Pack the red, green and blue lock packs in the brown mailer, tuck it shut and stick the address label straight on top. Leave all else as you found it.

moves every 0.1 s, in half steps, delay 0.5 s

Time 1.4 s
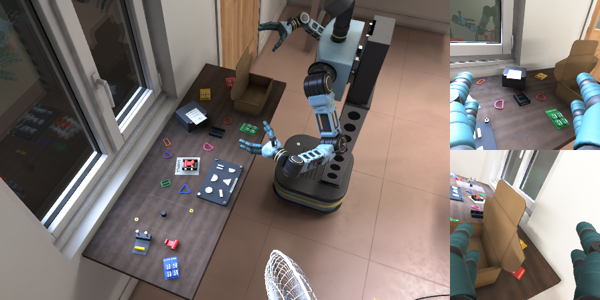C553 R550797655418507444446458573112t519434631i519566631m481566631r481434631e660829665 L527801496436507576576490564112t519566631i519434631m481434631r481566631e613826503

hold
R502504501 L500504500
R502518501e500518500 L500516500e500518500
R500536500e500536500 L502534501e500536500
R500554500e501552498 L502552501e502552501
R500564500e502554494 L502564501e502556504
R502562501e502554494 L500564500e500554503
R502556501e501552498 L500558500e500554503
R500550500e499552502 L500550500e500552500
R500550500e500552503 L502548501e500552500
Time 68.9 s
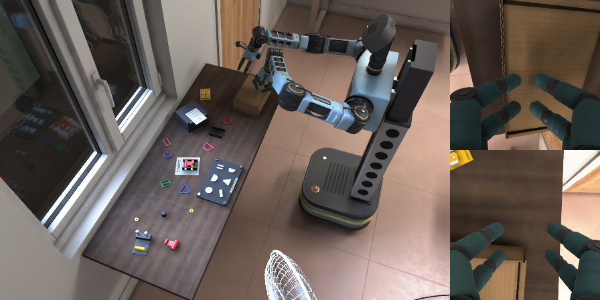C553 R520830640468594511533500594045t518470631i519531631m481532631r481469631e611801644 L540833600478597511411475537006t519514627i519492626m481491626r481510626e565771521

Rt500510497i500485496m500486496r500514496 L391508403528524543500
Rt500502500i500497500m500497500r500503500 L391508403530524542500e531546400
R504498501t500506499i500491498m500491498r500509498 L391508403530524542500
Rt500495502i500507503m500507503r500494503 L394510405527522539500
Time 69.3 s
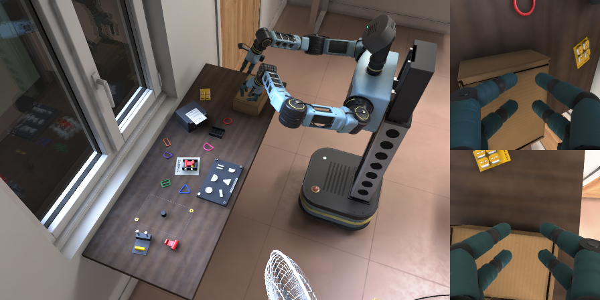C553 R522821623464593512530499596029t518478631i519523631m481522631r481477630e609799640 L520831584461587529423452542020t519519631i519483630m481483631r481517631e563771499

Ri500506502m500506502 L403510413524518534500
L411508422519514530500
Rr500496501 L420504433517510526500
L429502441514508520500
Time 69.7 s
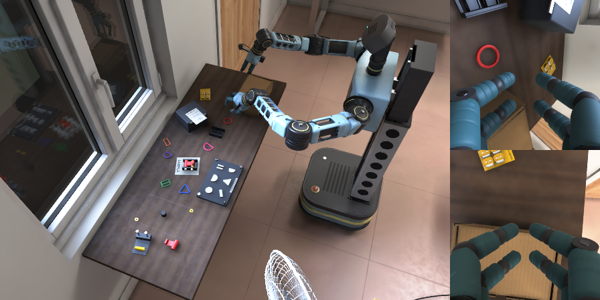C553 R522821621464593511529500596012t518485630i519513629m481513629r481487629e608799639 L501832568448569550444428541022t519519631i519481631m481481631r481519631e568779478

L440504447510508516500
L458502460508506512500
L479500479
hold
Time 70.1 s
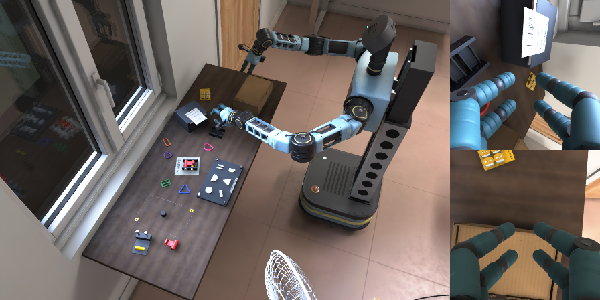C553 R522820621464593511529500596020t518481631i519517631m481517631r481483631e608799639 L486833555443553563462415536022t519519631i519481631m481481631r481519631e571786469

L502498501
hold
hold
hold
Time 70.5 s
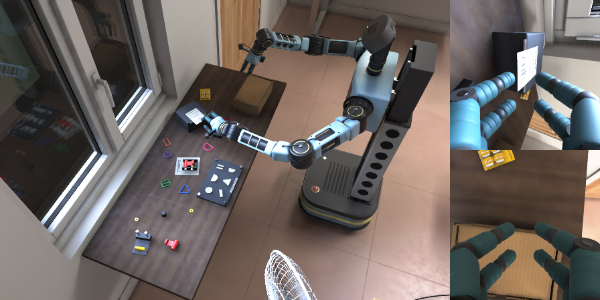C553 R522820621464593511529500596021t518481631i519518631m481518631r481481631e608799639 L474834545442542570473409532022t519519631i519481631m481481631r481519631e572797469

hold
L505496504
R503500503
hold
L502498501
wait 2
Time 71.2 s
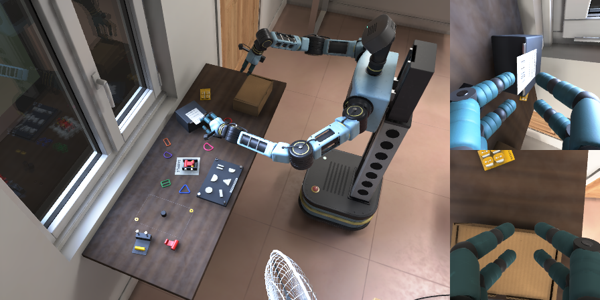C553 R522820621464593511529500596021t518481631i519519631m481518631r481481631e608799639 L473834545441541570474409531022t519519631i519481631m481481631r481519631e572799469

L483514504508502507500
L462532507515502513500
L454544510518502516500
L454540513515500513500
L466526521
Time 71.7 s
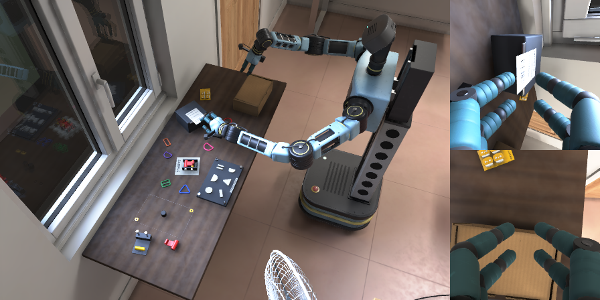C553 R522821622464593511529500596021t518481631i519519631m481518631r481481631e608799639 L473834545441541570474409531022t519519631i519481631m481481631r481519631e572799469

L475514526505498504500
L486504522
hold
hold
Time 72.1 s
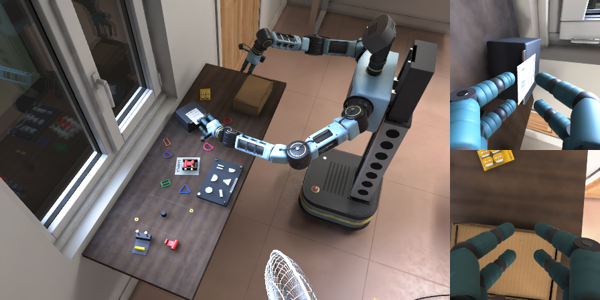C553 R522821622464593511529500596021t518481631i519519631m481518631r481481631e608799639 L468838546440533573479406525022t519519631i519481631m481481631r481519631e570807475

R503498500 Lt500496500i500505500m500505500r500495500
hold
Lt500496500i500505500m500505500r500495500
Lt500496500i500505500m500505500r500495500
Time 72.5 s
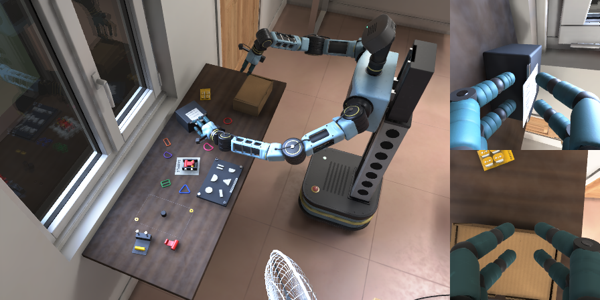C553 R522821622464593511529500596021t518481631i519519631m481518631r481481631e608799639 L463842550439528575482404521022t519519631i519481631m481481631r481519631e568812484

L503498500t500496500i500505500m500505500r500495500
Lt500496500i500505500m500505500r500495500
Lt500495500i500505500m500505500r500495500
Lt500495500i500505500m500505500r500495500
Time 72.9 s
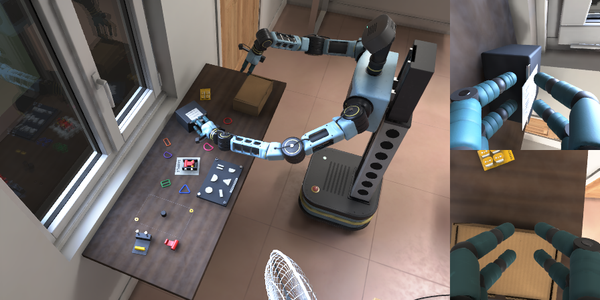C553 R522821622464593511529500596021t518481631i519519631m481518631r481481631e608799639 L462842550439528574482404521018t519517631i519483631m481483631r481517631e568812485

Lt500495500i500505500m500505500r500495500
Lt500495500i500504500r500498500
Lt500498499i500504498m500505498r500495498
Li500505497m500505497r500495497
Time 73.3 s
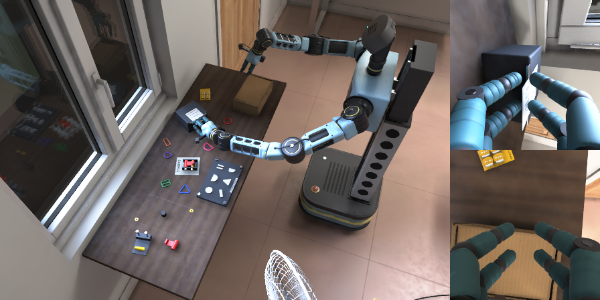C553 R522821622464593511529500596021t518481631i519519631m481518631r481481631e608799639 L462842550439528574482404521008t519512631i519488631m481489631r481511631e568812485

hold
Li500504498
Lr500495498
hold
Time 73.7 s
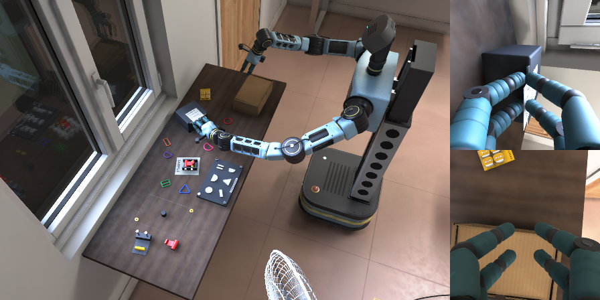C553 R522820622464593511529500596021t518481631i519519631m481518631r481481631e608799639 L462842550439528574482404521000t519507631i519493632m481493632r481508632e568812485

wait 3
L503496500
hold
hold
L504484498
L505468497
L509448492495500496500
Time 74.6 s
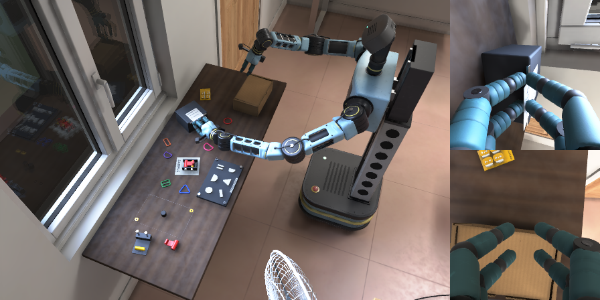C553 R522821622464593511529500596021t518481631i519519631m481518631r481481631e608799639 L462842550439528574482404521000t519507631i519494631m481493631r481507631e568812485

L513436488491500495500
L516426485488500492500
L519428490487502491500
L532434506479506497500
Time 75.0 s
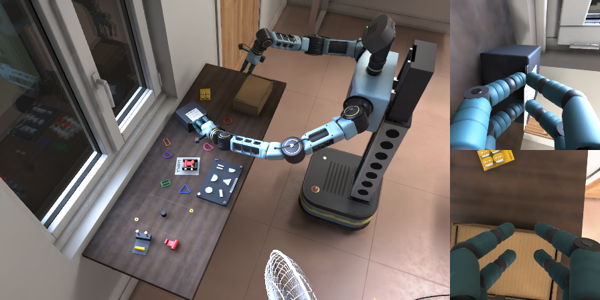C553 R522821622464593511529500596021t518481631i519519631m481518631r481481631e608799639 L462841550439528574482404521000t519507631i519494631m481493631r481507631e568812485

L550444528471512509500
L574452549460518521500
L592460565452522527500
L604468572451522529500
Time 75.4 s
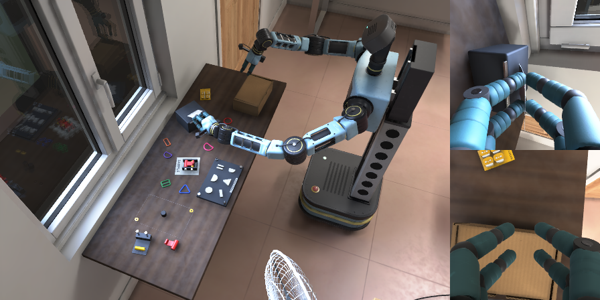C553 R522820621464593511529500596021t518481631i519519631m481518631r481481631e608799639 L463832548439532573480405525000t519507631i519494631m481494631r481507631e568805479

L610476575454518526500
L613486575462510522500
L614492573470502519500e500466506
L614500573483492514500e494486513
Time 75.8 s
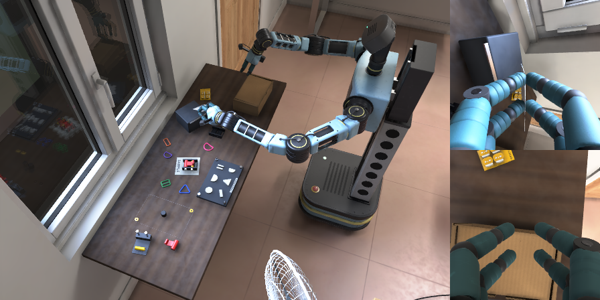C553 R522821622464593511529500596021t518481631i519519631m481518631r481481631e608799639 L472821552442543570487411544000t519507631i519494631m481494631r481507631e569794474

L613504575495484509500e486498525
L613508575511474502500
L611514573524466497500
L611518573536458492500
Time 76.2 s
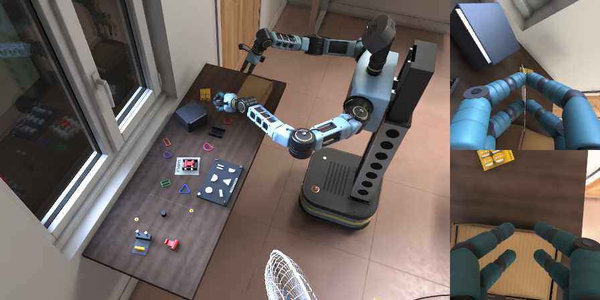C553 R522821622464593511529500596021t518481631i519519631m481518631r481481631e608799639 L488818563442551563503424564000t519507631i519494631m481494631r481507631e571783471

L608522573547452488500
Re498498499 L607526575556448485500e463550609
L603530574557446483500e468528628
L587530565551454484500e478502632
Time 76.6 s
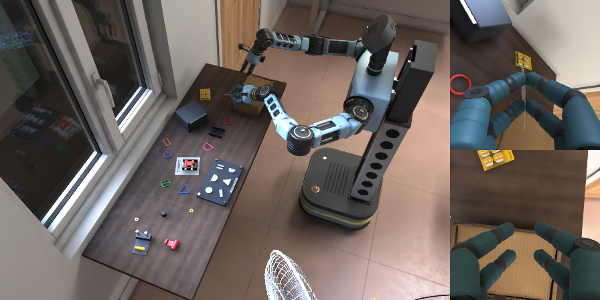C553 R522821622464593511529500596021t518481631i519519631m481518631r481481631e608799639 L510819577433550554500427568000t519507631i519494631m481494631r481507631e569782473

L566530555542464489500e490486618
L538520533527478494500e497490577
L518510516e500494537
L506502502504496498500
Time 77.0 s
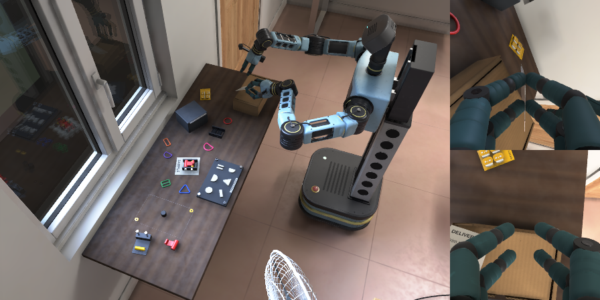C553 R522821622464593511529500596021t518481631i519519631m481518631r481481631e608799639 L526823588423543547482414548000t519507631i519494631m481494631r481507631e563789486

L501500498
hold
hold
hold
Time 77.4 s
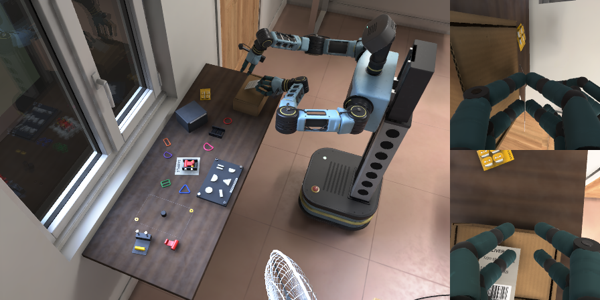C553 R522821622464593511529500596021t518481631i519519631m481518631r481481631e608799639 L538828598415537539467407516000t519507631i519494631m481494631r481507631e560789506

L500500500
hold
L500500500
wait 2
R499514483498498493500 L500510500500500497500
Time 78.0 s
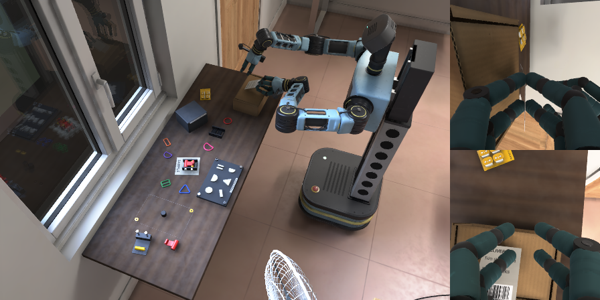C553 R522821622464593511529500596021t518481631i519519631m481518631r481481631e608799639 L538828598415537538466407515000t519507631i519494631m481494631r481507631e560789508

R495532466496498486500 L496520502498502496500
R491544452493498481500 L495528503497502495500
R492548451493500481500 L495528503497502495500e500506506
R496550462496500486500 L497522503495500490500e499496504
R501554477499500492500 L499516502493500483500e498492499
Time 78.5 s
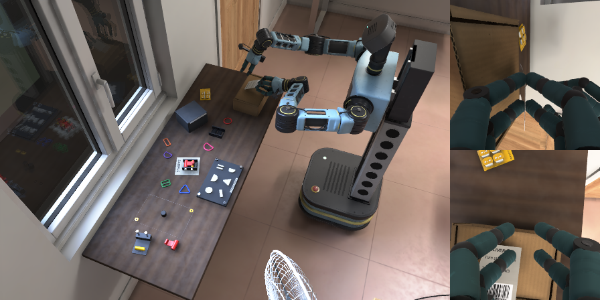C553 R522821622464593511529500596021t518481631i519519631m481518631r481481631e608799639 L538828598415537538466407515000t519507631i519494631m481494631r481507631e560789508

R504552490 L497506503488500477500t500501499i500500499m500501499r500499499
R504548498498500499500 L495500503488500474500t500506500i500494500m500495500r500505500
R503532500 L497498503492500479500t500508500i500490500m500491500r500509500
Lt500507501m500491501
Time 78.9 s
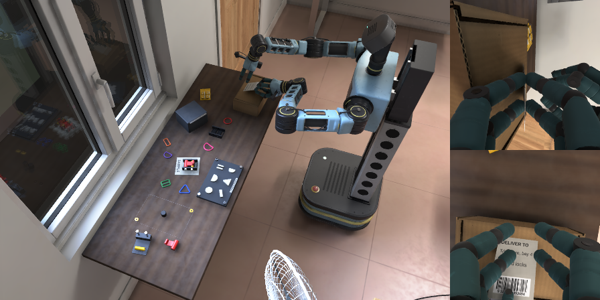C553 R520828614475596507529500596021t518481631i519519631m481519631r481481631e606797631 L537833599417540538463408517000t519507631i519494631m481494631r481507631e560791508

L504498498m500492500
L507500498m500495500
L508498497m500496500
Rm500501501 L510498498
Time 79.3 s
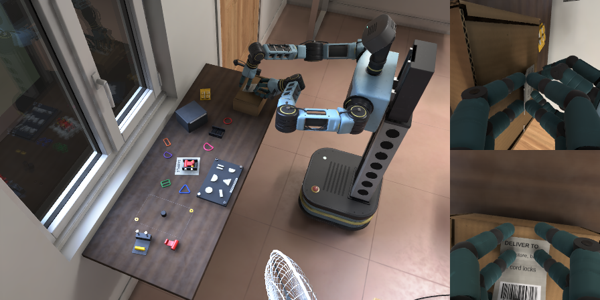C553 R520837612477597507528500596021t518481631i519519631m481519631r481481631e605800628 L536835599423553535452415522003t519511630i519492630m481492630r481509631e560789508

L510498498m500500499
Lm500501499
Rr500499501 L507498498m500502499
Rm500502501 L507498498m500502499
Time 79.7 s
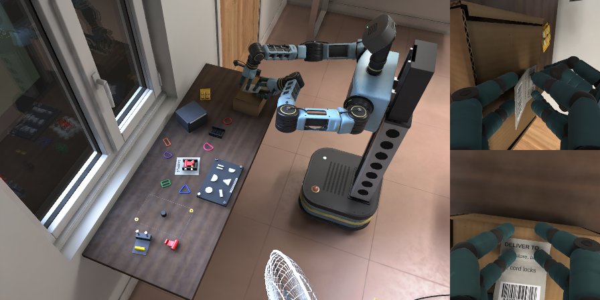C553 R520837612477597507528500596021t518481631i519519631m481519631r481481631e605800628 L536835599424556535449417523015t519516631i519484631m481482632r481516631e560788508

L507498498m500503499
L507498498
Rm500502502 L507498498m500503499
L507498498
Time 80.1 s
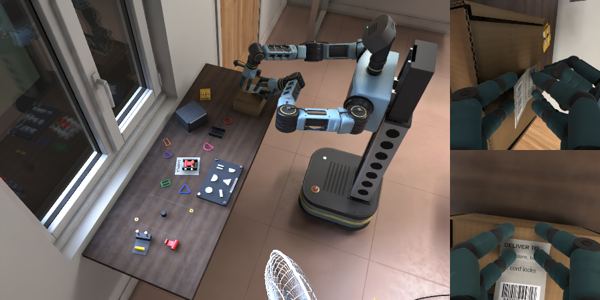C553 R521837612477597507528500596021t518481631i519519631m481518631r481481631e605800628 L537835599424556534449417523016t519516631i519484631m481481632r481516631e560788508

Rr500498501 L507498498m500503499
Rm500503502 L507500498
L508500497m500502499
L505500497m500499500
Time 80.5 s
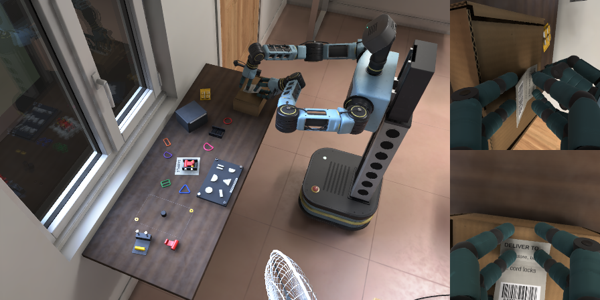C553 R521837612478597507528500596021t518481631i519519631m481518631r481482631e605800628 L538835599424556534449417523016t519516631i519484631m481483631r481516631e560788508

Rm500504501 L505500497
L508500497
L511500496
Rm500505501 L512500495
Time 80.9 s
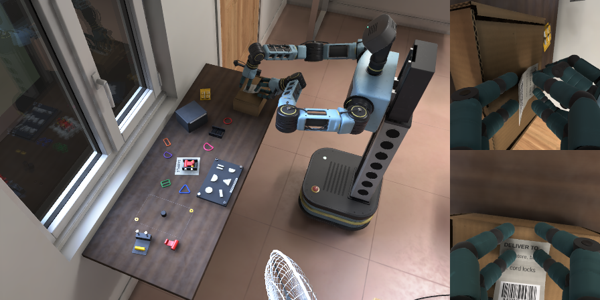C553 R521837612477597507528500596021t518481631i519519631m481518631r481481631e605800628 L539835598424556535449417523016t519516631i519484631m481485631r481516631e560788507

L511500496
Rm500505502
hold
Rr500497501
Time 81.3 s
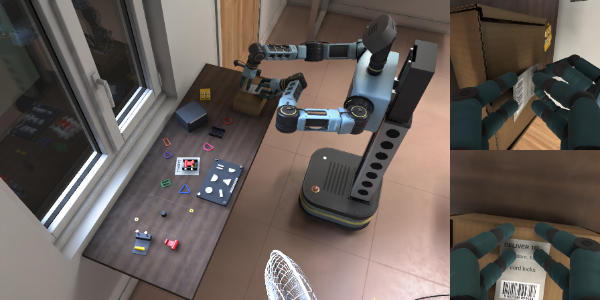C553 R521837612477597507528500596021t518481631i519519631m481518631r481481631e605800628 L540835598424556535449417523016t519516631i519484631m481484631r481516631e560788507

hold
Rt500505500i500495500m500498501r500503501 L504500498
R502508501m500496500r500504500 L529498488500500503500
R504508501t500505500i500495500r500505500 L554500478502500504500
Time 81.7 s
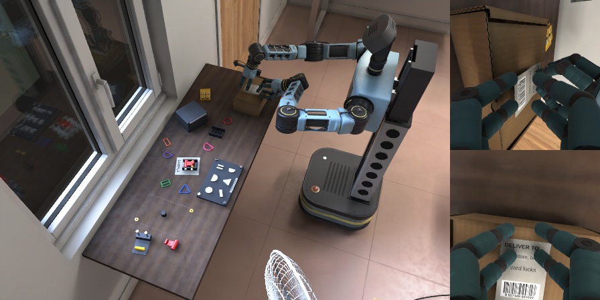C553 R521837612477597507528500596021t518481631i519519631m481518631r481482631e605800628 L541835597424556535449417523016t519516631i519484631m481484631r481516631e560789507

Rt500505500i500495500m500495500r500506500 L568512477502500507500
Rt500505500i500495500m500495500r500506500 L564532484505500510500e502516523
R503508500m500495500r500506500 L552554495505500512500e503512542
Rm500495500r500506500 L536570505505498512500e504502556
R504510501m500495500 L508568515e507496556
R508510499t500504499i500494498m500494498r500507498 L482552521e504494535
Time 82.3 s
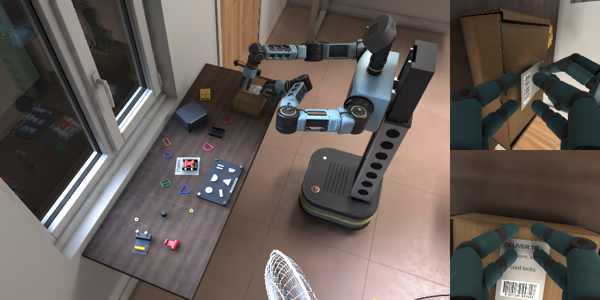C553 R521837612477597507528500596012t518486631i519514631m481517631r481483631e605800628 L547835595424554535451416522016t519516631i519484631m481484631r481516631e560789506

R524512494t500509496i500487494m500488494r500514494 L476530516500500500500
R540512485t500499500i500501500m500498500r500502500e515534534
R552510479
R559508478
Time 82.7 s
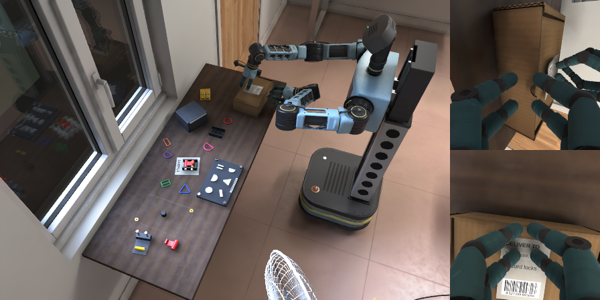C553 R521837611477597506528500596003t518490631i519510631m481513631r481487632e605801628 L555844594420548536456412520016t519516631i519484631m481484631r481516631e561791512

R559512478i500502501m500503502r500497502 L499500502
R557510478t500493500i500508500m500510502r500489502 Lr500501501
R537498485t500490500i500511500m500516502r500483502 Lt500502500
R515488495m500518502r500481502 Lr500502501
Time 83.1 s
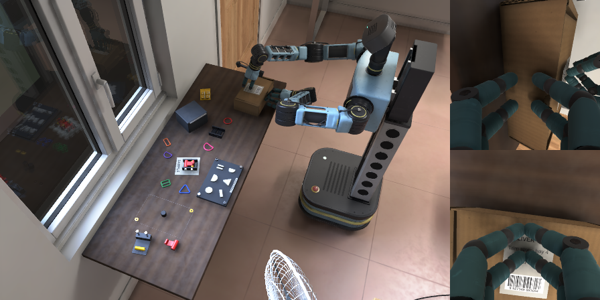C553 R525838610476597507529500596000t518492630i519507630m481507629r481493629e607804631 L552849596419547536457412519015t519515631i519484631m481484631r481515631e561791517

R477486512m500516501r500484501
R448488523m500507500r500494500
R446502525m500498499r500503499 Lt500499500
R464516517m500495499r500506499
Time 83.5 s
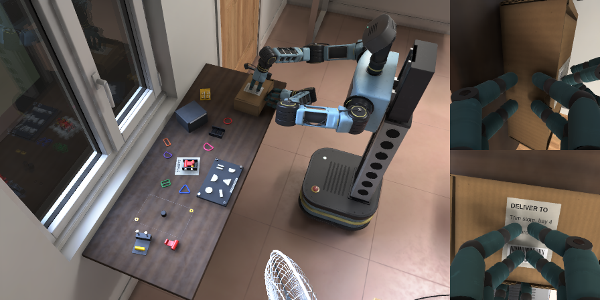C553 R534838606476597507528500596009t518487631i519512631m481510630r481490630e610810636 L552849596419547536457412519015t519515631i519484631m481484631r481515631e561791517

R499518502
R529512488m500497500
R548512481m500497500r500503500 Lr500500499
R554512478m500498501
